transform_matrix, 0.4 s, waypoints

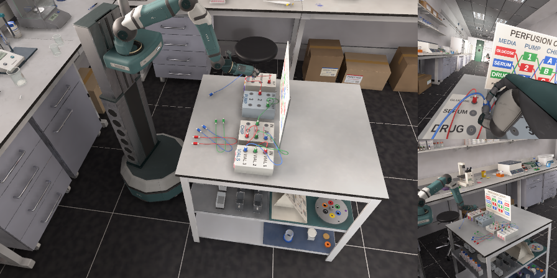R 643 280 137, 33 54 -78, 94 -14 30, 1, tips 17 34 107, 19 56 108, 7 45 63. Base. Camera 1009 -1028 1173, -30 58 -76, 91 41 -5
matrix: -0.054 0.944 0.326 0.643 0.831 -0.138 0.539 0.280 0.554 0.300 -0.777 0.137; gripper: 0.001; thumb: 0.017 0.034 0.107; index: 0.019 0.056 0.108; middle: 0.007 0.045 0.063
base: 0.000 0.000 0.000

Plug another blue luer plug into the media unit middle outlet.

matrix: 0.097 0.938 0.332 0.668 0.652 -0.311 0.691 0.305 0.752 0.149 -0.642 0.126; gripper: 0.000; thumb: 0.020 0.051 0.097; index: 0.022 0.041 0.098; middle: 0.007 0.045 0.062
